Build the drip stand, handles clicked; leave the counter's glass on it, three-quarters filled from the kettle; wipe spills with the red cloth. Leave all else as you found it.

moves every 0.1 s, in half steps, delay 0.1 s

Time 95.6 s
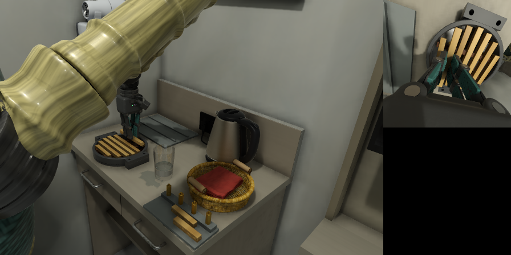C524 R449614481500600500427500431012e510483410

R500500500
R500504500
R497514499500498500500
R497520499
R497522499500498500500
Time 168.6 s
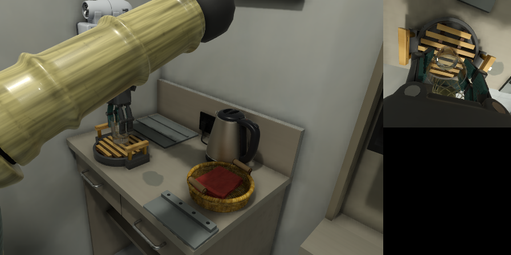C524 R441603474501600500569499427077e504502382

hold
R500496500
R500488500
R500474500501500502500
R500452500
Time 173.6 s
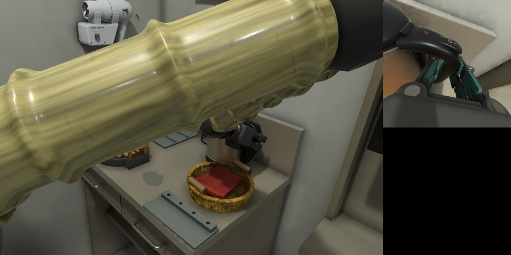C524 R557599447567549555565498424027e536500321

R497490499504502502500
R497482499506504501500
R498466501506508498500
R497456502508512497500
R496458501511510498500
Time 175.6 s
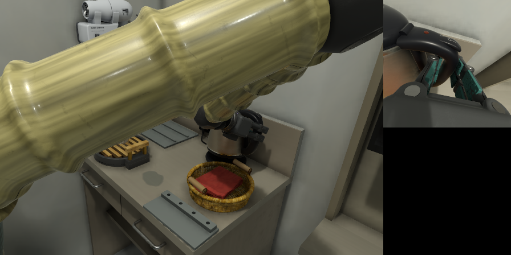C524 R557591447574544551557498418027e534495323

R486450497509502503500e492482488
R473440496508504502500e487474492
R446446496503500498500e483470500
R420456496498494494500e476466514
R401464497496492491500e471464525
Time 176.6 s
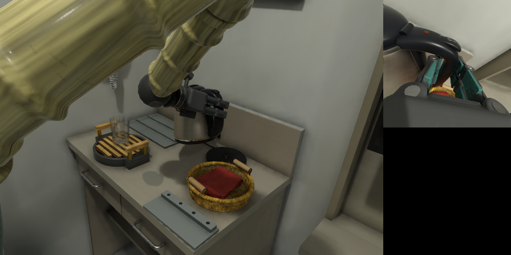C524 R518571445578536551561474425027e515472336

R391468497492490491500e443464544
R391468497493492490500e441464545
R390468495492492488500e437464546
R393468496490490490500e434466542
R414470498489492488500e435470537
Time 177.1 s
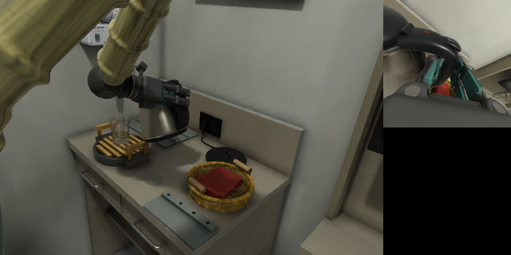C524 R488564444579531553562456435027e497460349

R438472501490496485500e440476533
R461472507489498483500e443480529
R475474510489498483500e448482526
R482478510489500483500e450488527
R482486510490500485500e458494527
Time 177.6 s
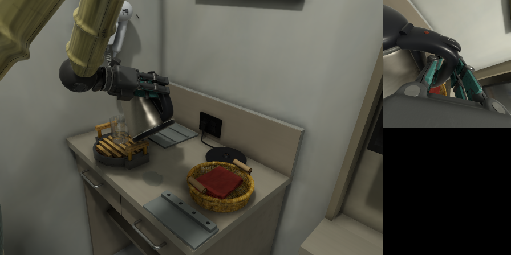C524 R478558446583524550552435445026e480453358

R487490509493500490500e467498520
R492494506497500495500e483500511
R496494501499498498500e493504505
R499496498500498500500e498504501
Re503502498
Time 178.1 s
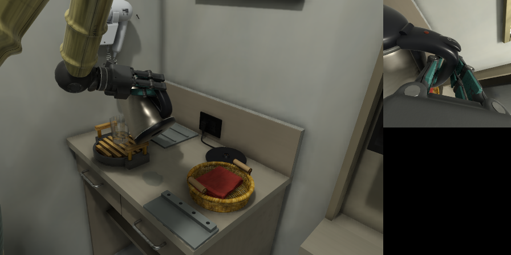C524 R476558448584520549547428449026e475452361

R499494498501500502500
hold
R497494499503500501500
hold
hold
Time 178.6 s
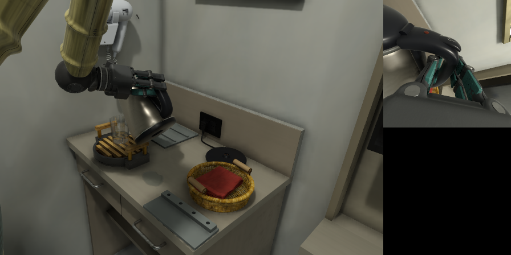C524 R476558448585520549547428449026e475452362

R498494497501500502500
hold
R499496498
hold
hold
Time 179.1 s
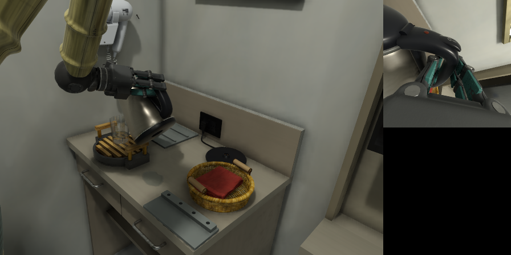C524 R476558447585520549547427450026e475452362

R497494499503500501500
R494494502501500497500e496504505
R491494504497500495500e485504510
R487496506494500492500e477500516
R486496507494500492500e471502522
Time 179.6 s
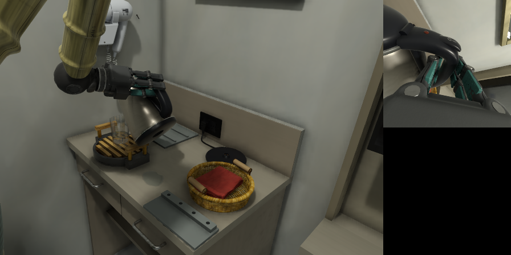C524 R475558449586517548543423452026e471452365

R486498507494500492500e473504521
R486498507494500492500e476502519
R487498506495500493500e477502516
R490496507497498492500e479502515
R489496505495498493500e482506512
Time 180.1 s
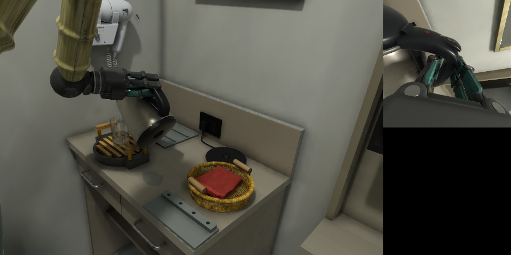C524 R472559451587513548535417458027e464453370

R492496503497500495500
R494496502499500498500
hold
R497496499502500499500
hold
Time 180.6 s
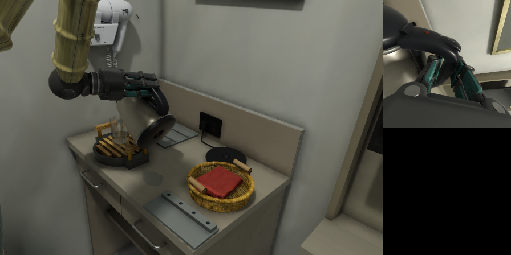C524 R471559452587511547533415460027e462453372

R499494498500500500500
R499494498
R499494498
hold
hold
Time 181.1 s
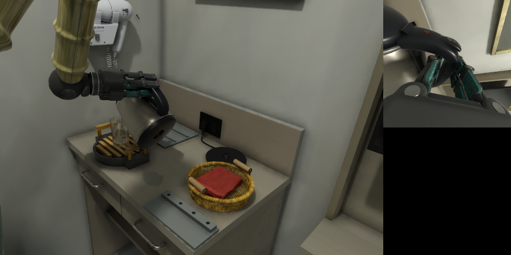C524 R471559452587512547533414460026e462453372

R499494498502500499500
hold
hold
hold
hold
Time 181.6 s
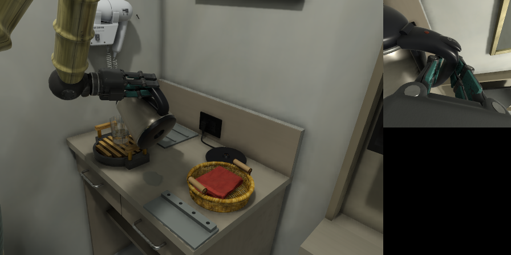C524 R471559452587511547532414460026e462453372

hold
hold
hold
hold
hold
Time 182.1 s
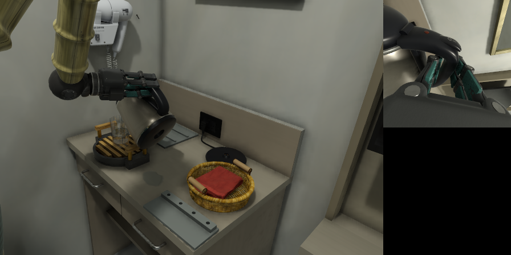C524 R471559452587511547532414460027e462453372

hold
hold
hold
hold
hold
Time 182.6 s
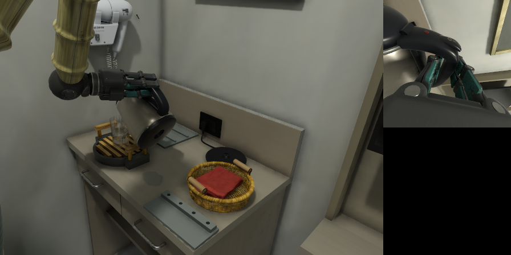C524 R471559452587511547532414460027e462453372

hold
hold
hold
hold
hold
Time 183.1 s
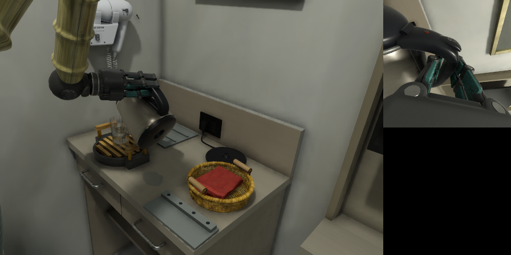C524 R471559452587511547532414460027e462453372

hold
hold
hold
hold
hold
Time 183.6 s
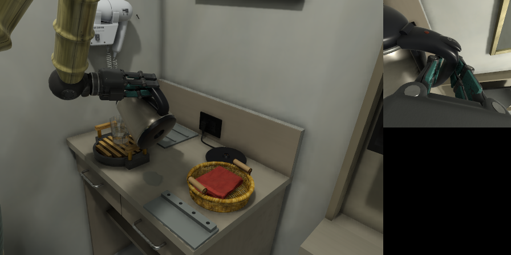C524 R471559452587511547532414460027e462453372

hold
hold
hold
R497496499500500500500
hold
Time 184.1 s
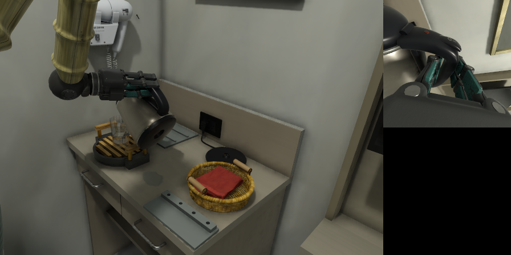C524 R471559452587511547532414460027e462453372

R496494501501500497500
R496494501
R496494501499500498500
hold
hold
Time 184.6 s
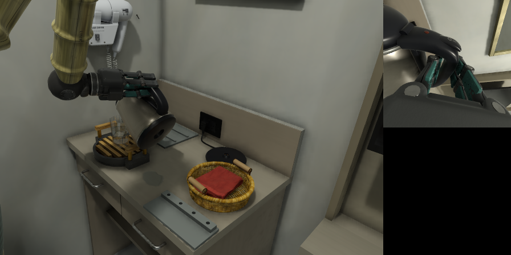C524 R470559452588510547531413462027e460453373

R498496501
hold
hold
hold
hold
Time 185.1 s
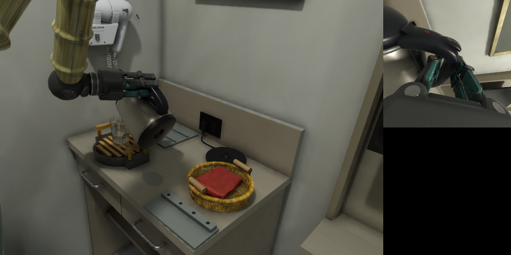C524 R470559452588510547531413461027e460453373

R498494497
hold
hold
hold
hold
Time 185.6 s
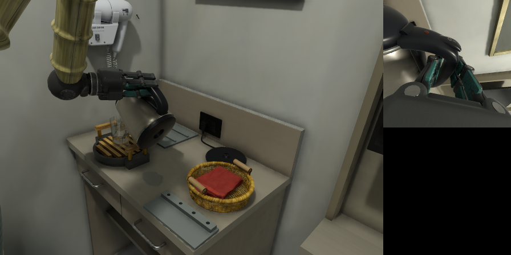C524 R470559452588510547531413461027e460453373

hold
hold
hold
hold
hold
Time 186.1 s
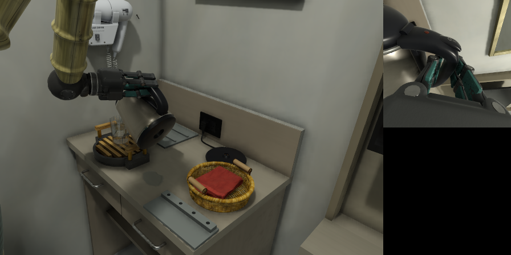C524 R470559452588510547531413461027e460453373

hold
hold
hold
hold
hold
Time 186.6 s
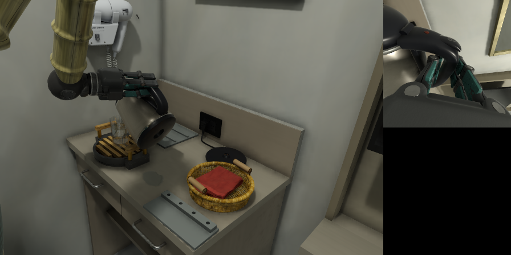C524 R470559452588510547531413461027e460453373

hold
hold
hold
hold
hold
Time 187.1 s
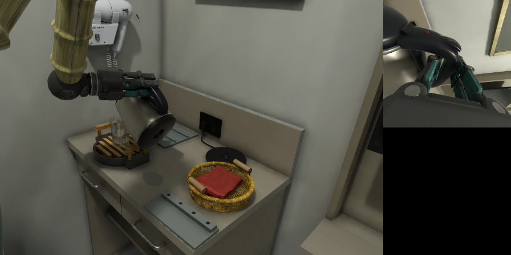C524 R470559452588510547531413461027e460453373

hold
hold
hold
hold
hold
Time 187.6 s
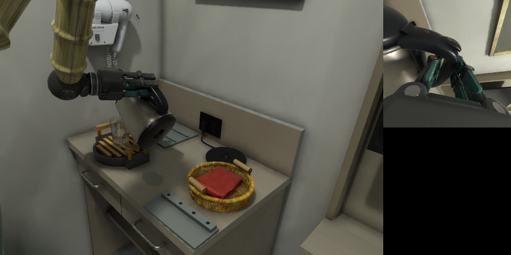C524 R470559452588510547531413461027e460453373

hold
hold
hold
hold
hold
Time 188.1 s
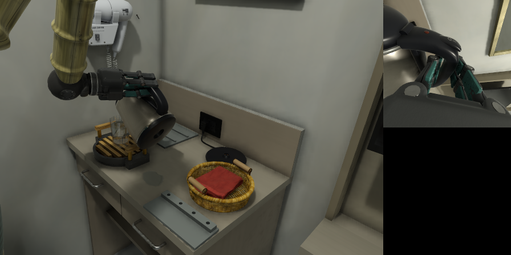C524 R470559452588510547531413461027e460453373

hold
hold
hold
hold
hold
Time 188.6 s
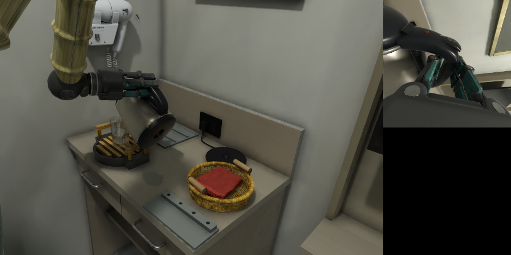C524 R470559452588510547531413461027e460453373

hold
hold
hold
hold
hold
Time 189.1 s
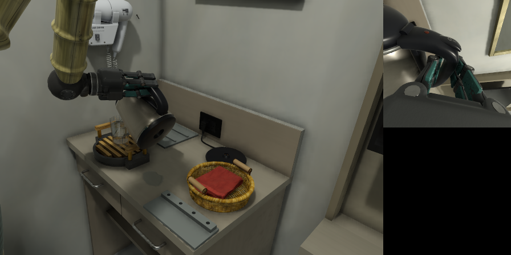C524 R470559452588510547531413461027e460453373

R504494495504500502500
R508492490507500507500
R518490483513500515500
R525488480517500522500
R529490478520500525500
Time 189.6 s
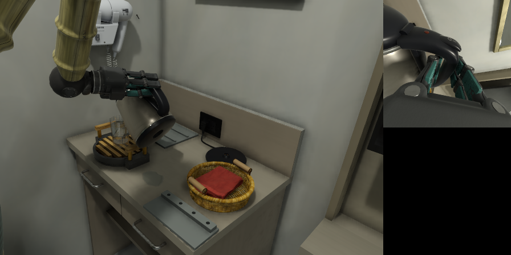C524 R473558449586516549541421454026e469452366

R527494476521500527500e577506445
R524502479521502527500
R523512484522502529500
R525518488524502527500
R537520490520502525500
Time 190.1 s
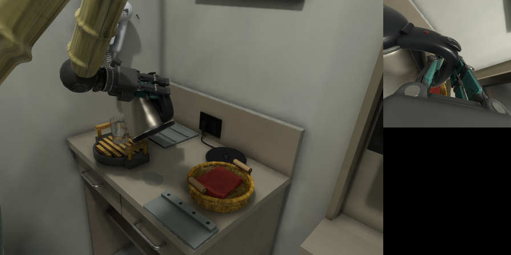C524 R481561444580528552558445440026e488456354

R564522495517504522500
R591524499518508519500e581544452
R606524503518510519500e582550446
R610526502518510519500e579550442
R610524502518508519500e573550440
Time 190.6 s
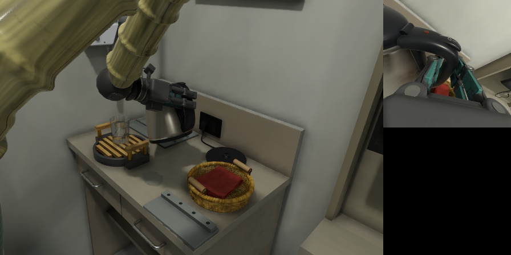C524 R505569445579534551561465429026e509468342

R610524502518508519500e569552438
R612524501518510519500e563554440
R609524501518510519500e560554442
R612522501521510520500
R608524502521508520500
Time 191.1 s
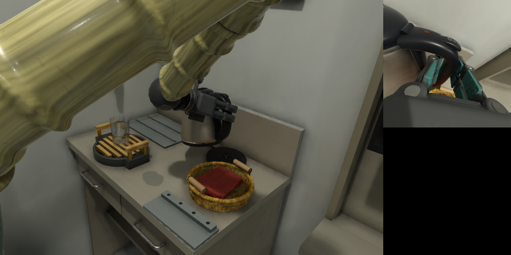C524 R536577446578539549558485420026e525482329

R598528501518506516500
R582532503517506515500e538556467
R553544503513504513500e532556483
R524554500508502509500e525552498
R504544499e517542503
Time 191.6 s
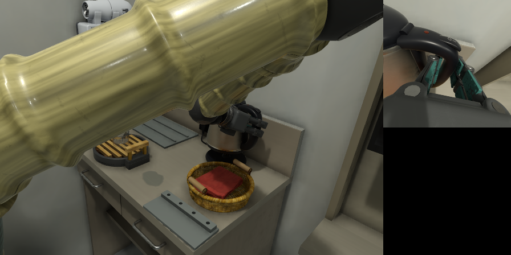C524 R556590446577542548554498416026e533495324

R496526501
R494508502
hold
hold
hold
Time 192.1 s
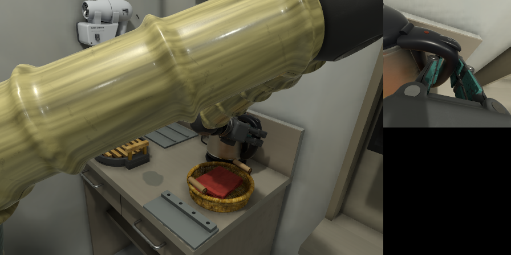C524 R556595446577542549555497416026e534498326

R497492499509500506500
R497494499
R496502498511502505500
R494508499512502504500
R496512501
